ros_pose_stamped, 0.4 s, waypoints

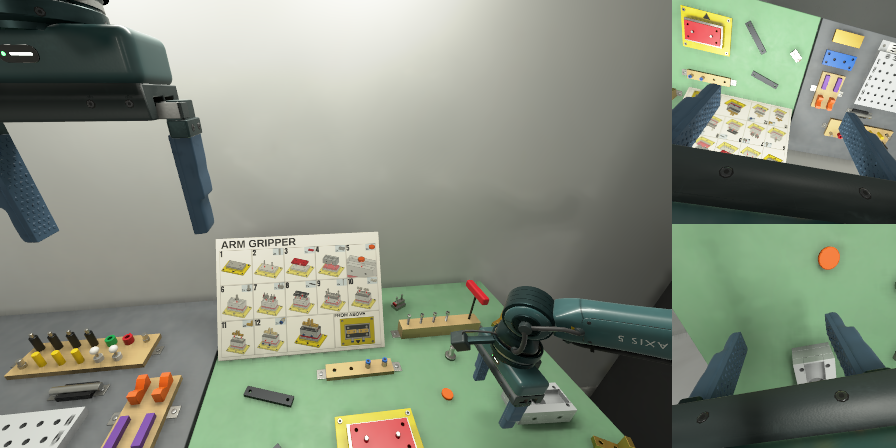R 387 -330 95, 0 0 -100, 100 -3 0, 73. L 325 136 511, 0 0 -100, 0 100 0, 110. Base. Head -6 26. Camera 120 -10 599, 89 -10 -44, -11 -99 0
right_pose: {position: {x: 0.3869, y: -0.3300, z: 0.0955}, orientation: {x: 0.718, y: 0.696, z: 0.001, w: 0.001}}
right_gripper: {position: 0.0732}
left_pose: {position: {x: 0.3247, y: 0.1365, z: 0.5108}, orientation: {x: 0.000, y: -1.000, z: 0.001, w: 0.000}}
left_gripper: {position: 0.1100}
base: {forward: 0.0000, left: 0.0000, turn_left: 0.000}
head: {pan: -0.108, tilt: 0.460}

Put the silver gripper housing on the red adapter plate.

right_pose: {position: {x: 0.3970, y: -0.4342, z: 0.0811}, orientation: {x: 0.724, y: 0.690, z: 0.001, w: 0.001}}
left_pose: {position: {x: 0.3248, y: 0.1367, z: 0.5106}, orientation: {x: 0.000, y: -1.000, z: 0.001, w: 0.000}}
base: {forward: -0.0001, left: 0.0000, turn_left: 0.000}
